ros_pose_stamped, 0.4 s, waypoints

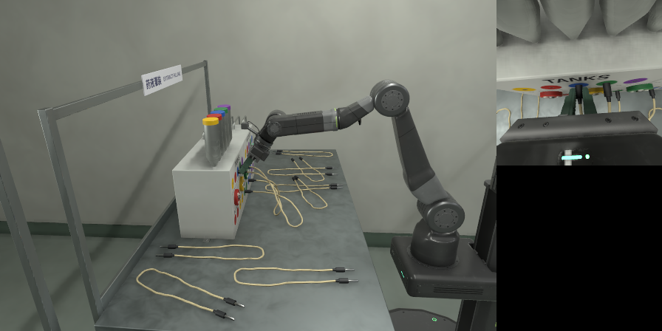R 744 -80 214, 58 0 -81, 0 -100 0, 13. Base. Camera 547 1106 686, 14 -92 -36, -99 -13 -5
pose: {position: {x: 0.7440, y: -0.0797, z: 0.2142}, orientation: {x: 0.952, y: 0.000, z: 0.307, w: 0.002}}
gripper: {position: 0.0126}
base: {forward: 0.0000, left: 0.0000, turn_left: 0.000}

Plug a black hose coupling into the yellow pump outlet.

pose: {position: {x: 0.7360, y: -0.0800, z: 0.2169}, orientation: {x: 0.953, y: 0.000, z: 0.302, w: 0.002}}
gripper: {position: 0.0296}
base: {forward: -0.0005, left: 0.0000, turn_left: 0.000}
